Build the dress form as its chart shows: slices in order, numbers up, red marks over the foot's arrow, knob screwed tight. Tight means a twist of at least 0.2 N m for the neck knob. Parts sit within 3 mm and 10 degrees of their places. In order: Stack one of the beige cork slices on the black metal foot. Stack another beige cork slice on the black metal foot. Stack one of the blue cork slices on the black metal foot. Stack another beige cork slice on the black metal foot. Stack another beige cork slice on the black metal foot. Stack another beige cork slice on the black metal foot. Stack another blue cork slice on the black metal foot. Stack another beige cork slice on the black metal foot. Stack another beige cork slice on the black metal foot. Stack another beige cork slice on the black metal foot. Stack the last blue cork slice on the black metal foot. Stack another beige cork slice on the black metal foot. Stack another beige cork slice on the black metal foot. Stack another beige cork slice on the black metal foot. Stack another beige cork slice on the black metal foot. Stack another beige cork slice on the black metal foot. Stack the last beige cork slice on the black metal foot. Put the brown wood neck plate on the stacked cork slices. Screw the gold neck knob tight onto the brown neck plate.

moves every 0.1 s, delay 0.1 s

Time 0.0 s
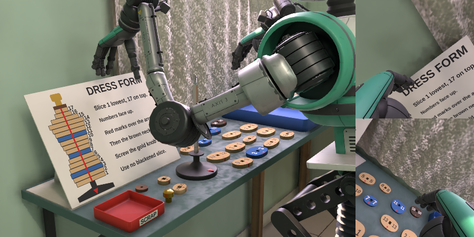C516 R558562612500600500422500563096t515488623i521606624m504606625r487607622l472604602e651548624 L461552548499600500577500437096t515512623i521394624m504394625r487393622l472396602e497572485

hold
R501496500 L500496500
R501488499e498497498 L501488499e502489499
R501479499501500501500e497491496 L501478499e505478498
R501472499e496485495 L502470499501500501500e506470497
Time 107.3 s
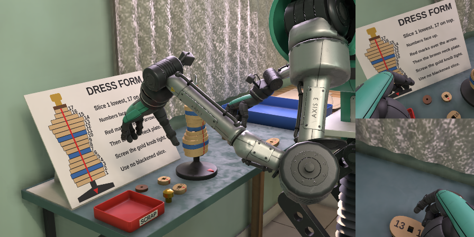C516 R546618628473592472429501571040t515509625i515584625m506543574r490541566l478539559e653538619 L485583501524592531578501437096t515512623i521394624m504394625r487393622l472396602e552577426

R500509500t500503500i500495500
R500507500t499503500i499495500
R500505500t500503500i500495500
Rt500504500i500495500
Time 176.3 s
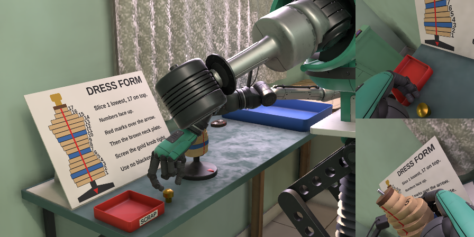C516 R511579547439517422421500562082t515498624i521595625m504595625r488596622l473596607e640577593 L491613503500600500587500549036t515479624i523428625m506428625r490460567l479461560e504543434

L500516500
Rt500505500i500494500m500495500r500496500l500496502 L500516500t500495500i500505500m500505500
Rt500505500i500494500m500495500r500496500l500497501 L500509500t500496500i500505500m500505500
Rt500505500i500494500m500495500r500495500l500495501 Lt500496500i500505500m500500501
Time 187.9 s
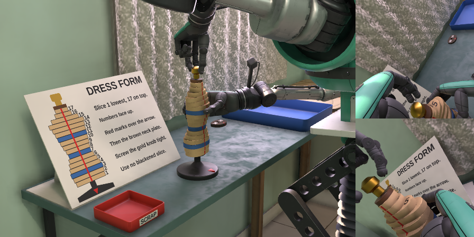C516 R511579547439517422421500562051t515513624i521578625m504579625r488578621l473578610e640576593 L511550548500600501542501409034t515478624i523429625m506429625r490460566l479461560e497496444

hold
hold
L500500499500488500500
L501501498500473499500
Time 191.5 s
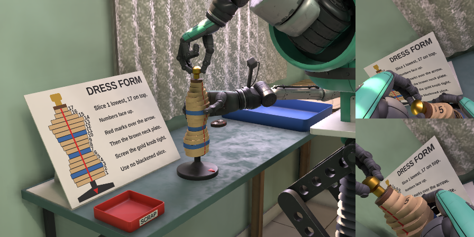C516 R511579547439517422421500562051t515513624i521578625m504579625r488578621l473578610e640576593 L511551548499600500592500460019t515469624i523435625m506436625r490460559l479460554e503477462

L501500499501556500500l500499498
L500500500501553500500r499499499
L500500500500549499500
L500500500500547499500e494528487
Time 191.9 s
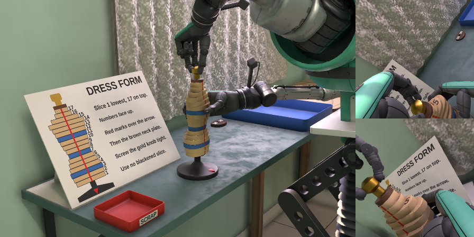C516 R511579547439517423421500562051t515513624i521578625m504579625r488578621l473578610e640576593 L511551547498600500537500407019t515469624i523435625m506436625r490459557l479459552e500489443

L500499500500547499500r500499499l500499499e490533498
L500499500500548499500e487536508
L499500500500552500500
L500500500500556500500
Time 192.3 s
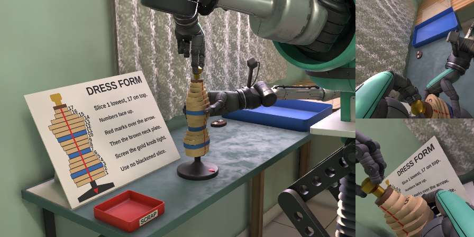C516 R511579547439517423421500562051t515513624i521578625m504579625r488578621l473578610e640576593 L511551548499600500473499404019t515470624i523435625m506436625r490458556l478458551e497501441

L500499500500560500500
L500500500500561500500
Rr500499501 L500500500500561500500e494504555
L501500500500560500500
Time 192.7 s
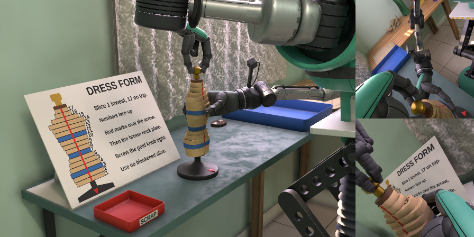C516 R511579547439517423421500562051t515513624i521578625m504579625r488578621l473578610e640576593 L511551548499600500412499452019t515470624i523435625m506436625r490458556l478458551e492507457

L502499500500554500500e502499550
L502499499500545500500e505493539
Rr500497500 L502499499499529501500
L501499499499513501500
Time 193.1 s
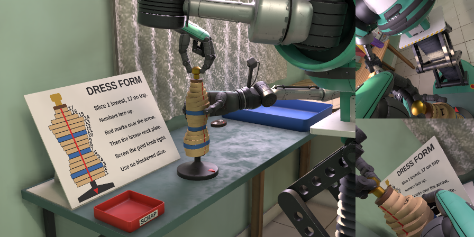C516 R511579547439517423421500562051t515512624i521578625m504579625r488578622l473578610e640576593 L511551548500600501405500530019t516471624i523436625m506437625r490458556l478458551e493505478

L501500499
hold
hold
hold
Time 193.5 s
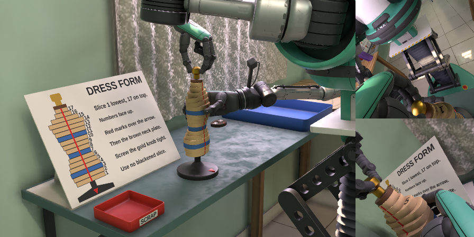C516 R511579547439517423421500562051t515512624i521578625m504579625r488578622l473578610e640576593 L511551548500600500407500536019t516471624i523436625m506438625r490458556l478458551e493506479

Lt501488497i500505499m500505498
L500499499500497501500t500499500i500501500m500501500
L500499499500494501500t500501500i500499500m500499500
L500500498500490500500t500501500i499498500m500498500
L500500498500480500500t500501500i500497500m500498500
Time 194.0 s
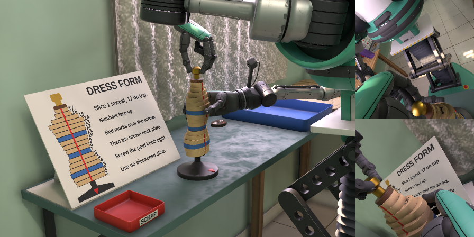C516 R511579547439517423421500562051t515513624i521578625m504579625r488578622l473578610e640576593 L511551548499600500405499531023t516473625i523435625m506436625r490458556l478458551e493506478

L499500498500467500500t501501500i500497500m500497500e496500470
Re499503502 L499500498500454500500t500504499i500495500m500493500r500502502l500501501
L500500499500446500500r500502506l501502505
L500497500501441500500l500502504
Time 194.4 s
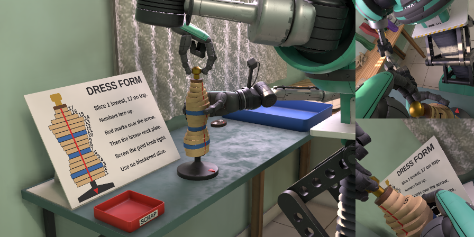C516 R511579547439517423421500562051t515512624i521578625m504579625r488578622l473578610e640577594 L511551548499600500404499474033t516477624i523430625m506430625r490459558l478459552e492505463

L501501499501440500500t500501500i501499500l501502504e508497448
L501500500501441500500r500500502l500501504
L501499501501443500500r500500502l501500504e512488462
L501499501501446500500r500500502
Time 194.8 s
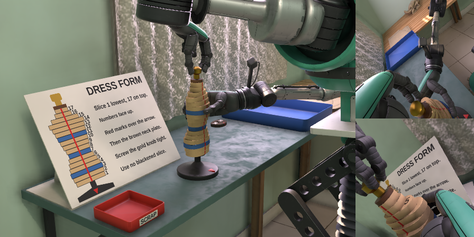C516 R511579547439517423421500562051t515513624i521578625m504579625r488578622l473578610e640576593 L511551548499600499444499417035t515478624i524429625m506429625r490460563l478461557e494504448

L501499501502449500500r500500502
L501499501501451500500r500500502l500500501
L501499501501452500500r500500502e504482502
L500499501501451500500
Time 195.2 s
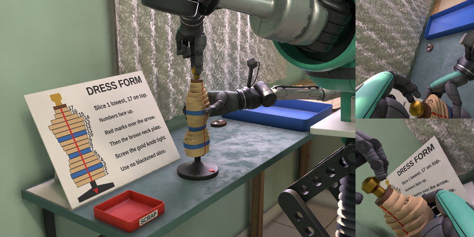C516 R511579547439517423421500562051t515513624i521578625m504579625r488578622l473578610e640576593 L512551548500600499510499401035t515478624i524429625m506429625r490460565l479461559e498499440

L500500502500447500500
L500500502500443500500
Rr501497499 L499499502500440501500
L499499502499440501500
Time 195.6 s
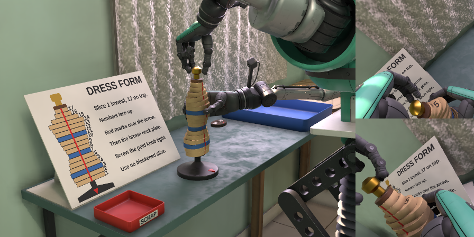C516 R511579547439517423421500562051t515513624i521578625m504579625r488578622l473578610e640577593 L512551548501600501575500433035t515478624i524429625m506429625r490460566l479461560e498491450

L499499501499440501500e507480564
L499500501499440501500
L499500500499440501500e515486555
L500501500498442500500e523479548
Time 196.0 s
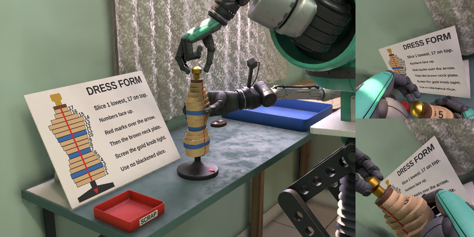C516 R511579547439517422421500562051t515513624i521578625m504579625r488578622l473578610e640576593 L511551548500600501600500509035t515478624i524429625m506429625r490460566l479461560e500483473

L499499500499449500500e527474537
L499498500499460500500e524479527
L499498500500477500500
L500500500500491500500
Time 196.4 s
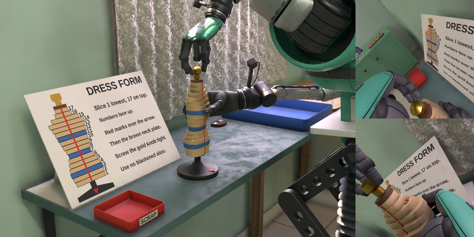C516 R511579547439517422421500562051t515513624i521578625m504579625r488578622l473578610e640576593 L511551548500600501574500567035t515478624i524429625m506429625r490460566l479461560e508475488

hold
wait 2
Lt500496500i500505500m500505500
hold
Lt499496500i500505500m500505500
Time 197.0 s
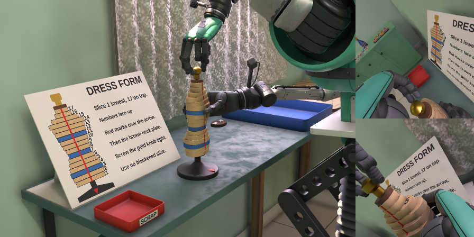C516 R511579547439517422421500562051t515512624i521578625m504579625r488578622l473578610e640577593 L511551548499600501572500570030t516476624i524431625m506431625r490460566l479461560e509475490

Lt499496500i500505500m500505500
Li500505500m500505500
Lt500496500i500506500m500500499
Lt501500500i499502500m500502499
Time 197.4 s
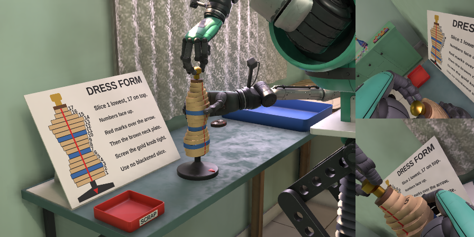C516 R511579547439517423421500562051t515512624i521578625m504579625r488578622l473578610e640577593 L511551548499600501572500570023t515473624i524436626m506435626r490460566l479461560e509475490

Lt501492498i499504498m500506498r500500499l500500499
Lt501485496i498508497m500510497r500500497l500500497
Lt501485496l501500497
L501499500500508500500t501483495i498509497m500509496r500500497
L501499501500522500500m499510496r500500497l501499498
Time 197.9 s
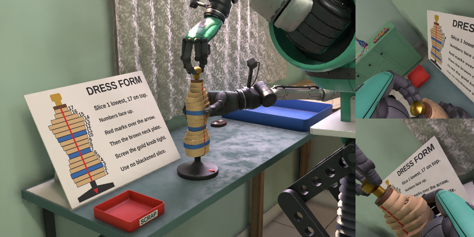C516 R511579547439517423421500562051t515512624i521578625m504579625r488578622l473578610e640577593 L511551548499600501572500569020t515471624i524437625m506436625r490460563l479461557e509475490

L502500501500538500500t501481494i499511497m499511496l501500498e497494479
L503500500500551500500r500500497l500500498
L503499500500559500500r500500497l500500498e489499455
L502499499501561500500l500500498
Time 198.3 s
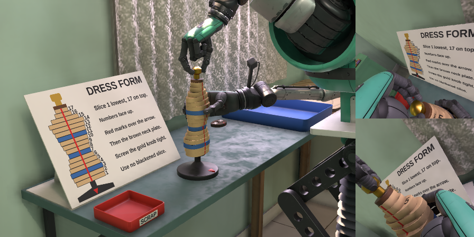C516 R511579547439517422421500562051t515512624i521578625m504579625r488578622l473578610e640577593 L511551548500600500599500511019t515470624i525437626m506435626r490460560l479460554e506473477

L502500499501561501500r500499497l500499498e485514440
L502500498501561501500
L502499498500560501500e491527439
L501500498500558500500r499499499l500499499
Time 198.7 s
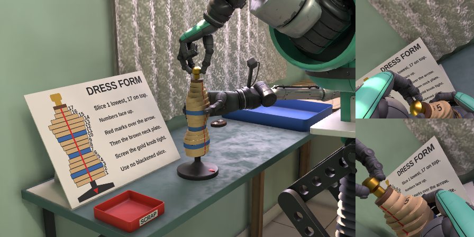C516 R511579547439517423421500562051t515512624i521578625m504579625r488578622l473578610e640576593 L511551548499600500582500442019t515470624i525437626m505435626r490459557l479459552e502478460

L501500499501555500500
L500499499501552500500
L500499499501549500500i497510496r500498499
L499499499501548500500e494527491
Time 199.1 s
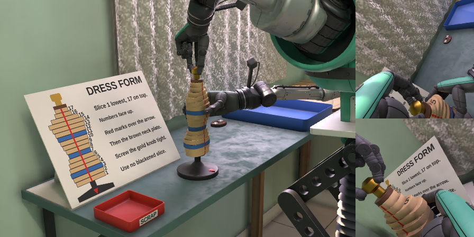C516 R511579547439517423421500562051t515512624i521578625m504579625r488578622l473578610e640577593 L511551548499600499521500402019t515470624i525438626m505435626r490458556l478458551e500490442

L499499499501548499500e489535502
L498499499500549499500e486537513
L498499499500554499500
L498500500500558500500
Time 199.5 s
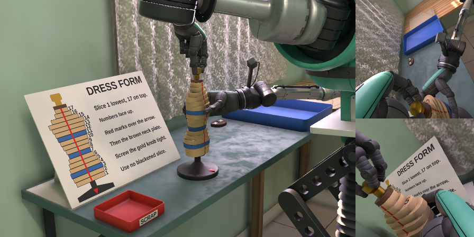C516 R511579547439517423421500562051t515512624i521578625m504579625r488578622l473578610e640576593 L511551547499600500456499410019t515470624i524437625m505436626r490457556l478458551e496502442

L498499501500560500500
L498499501500561500500
L499499501500561499500e496502557
L500499501499558500500
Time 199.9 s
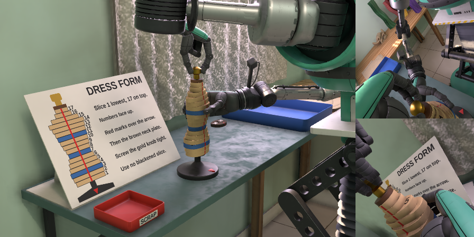C516 R511579547439517423421500562051t515513624i521578625m504579625r488578622l473578610e640576593 L511551548499600501404500472019t516470624i524437625m505436626r490457556l478458551e492508459

L500499501499550501500t499482494e504493545
L501499501499538501500
L501499500499521500500
hold
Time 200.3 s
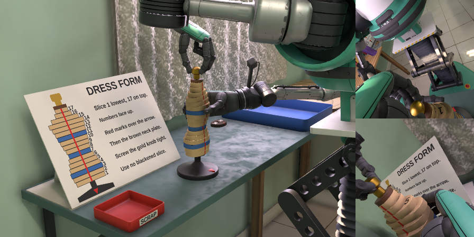C516 R511579547439517423421500562051t515512624i521578625m504579625r488578622l473578610e640576593 L511551548500600501406500534019t516470624i524437625m505436626r490457556l478458551e493507478

hold
L501499500500499501500t499483494i499509497m500509496
L501499501500497501500t499492498i499504499m500504498
L501499501500495500500t500501500i500499500m500499500
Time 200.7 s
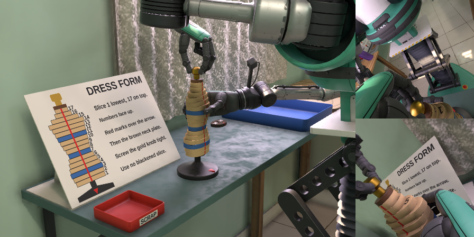C516 R511579547439517423421500562051t515512624i521578625m504579625r488578622l473578610e640576593 L511551548500600501406500535019t516471624i524437625m505436625r490457556l478458551e493507478

L501499500499491500500
L500499500499480500500t500501500i500498500m500498500e498498483
L500499500500468500500t500501500i500498500m500498500
Rt501522497m501495499r499498500 L500499499500455500500t500503500i500496500m500496500e498496457
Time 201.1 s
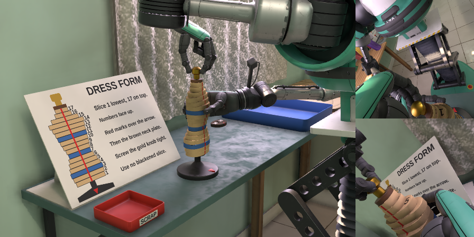C516 R511579547439517422421500562051t515512624i521578625m504579625r488578622l473578610e640576593 L511551548500600500401500516024t515473624i524435625m505434626r490457556l478458551e492507475

L500500499500446500500t500505500i500494500m500494500r500502504l500501502
L500500499500441500500m501496500r500501503l501502505
L501500500501440500500t500502500r500502507l500501504e507496447
L501499500501441500500r500500504
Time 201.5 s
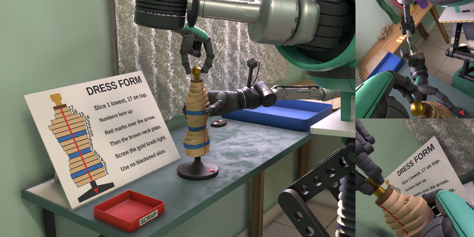C516 R511579547439517423421500562051t515513624i521578625m504579625r488578622l473578610e640576593 L511551548499600499416499446034t515478624i524429625m506429626r490458559l478460555e492506458

L501499500501443500500r500500502l500500502
L501500500501446499500r500500502e511488472
L501500501501449500500
L501499501501450500500r500500502l500500502
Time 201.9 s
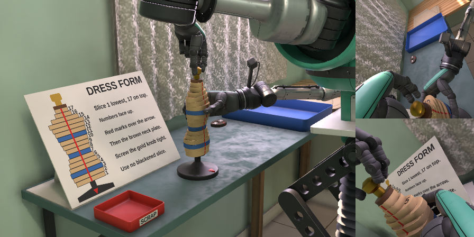C516 R511579547439517423421500562051t516513624i521578625m504579625r487578622l473578610e640576593 L511551548500600500478500402034t515478624i524429625m506429626r490459563l478460557e496503442

L501499501501451500500r500500502
L500499501500450500500
L499500501499446500500r500501501l501500501e498476531
L499500502499442501500r500501501
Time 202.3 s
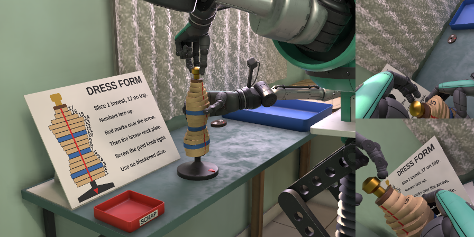C516 R511579547439517423421500562051t516513624i521578625m504579625r487578622l473578610e640576593 L512551548501600500545500410034t515478624i524429625m506429626r490459565l478460559e497497443

L499500502499441501500l501501501e501470556
L499499501499440501500
L498499500499440501500e508479562
L499500500499440501500
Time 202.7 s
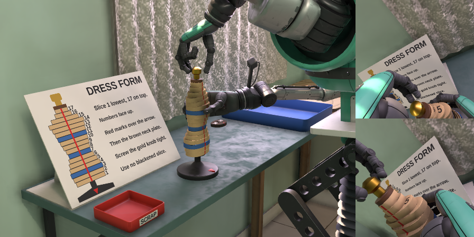C516 R511579547439517423421500562051t516513624i521578625m504579625r487578622l473578610e640576593 L511551548501600501596500471034t515478624i524429625m506429626r490460566l479461560e498487462

L499500500498441500500e517484555
L500501500498443500500e525476548
L499499500498450500500e528473538
L500499500498461500500e521482527
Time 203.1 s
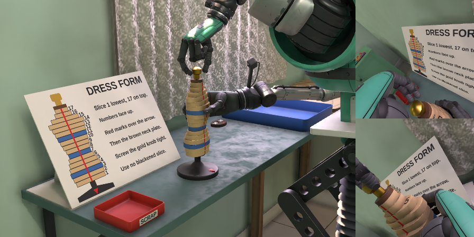C516 R511579547439517423421500562051t516513624i521578625m504579625r487578622l473578610e640577593 L511551548500600501588500548034t515478624i524429625m506429626r490460566l479461560e504480483

L499499500499478500500
hold
hold
hold
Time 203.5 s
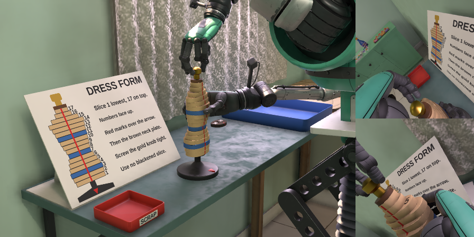C516 R511579547439517422421500562051t516513624i521578625m504579625r487578622l473578610e640576593 L511551548499600500572500570034t515478624i524429625m506429626r490460566l479461560e509475490

Rt500522496r501497499 Lm500501500
Lt500495500i500505500m500506500
hold
Lt500495500i500505500m500506500
Lt500496500i500505500
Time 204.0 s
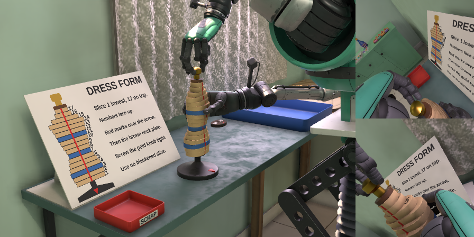C516 R511579547439517423421500562051t515513624i521578625m504579625r488578622l473578610e640576593 L511551548499600500572500570026t515474624i524433625m506434626r490460566l479461560e509475490

Lt500496500i500505500m500501499
Lt500501500i500505500m500500499
L501500500500509500500t500498500i499501500m500503499
L502500501500524500500t500490497i499504498m500507498r500500498l500500498
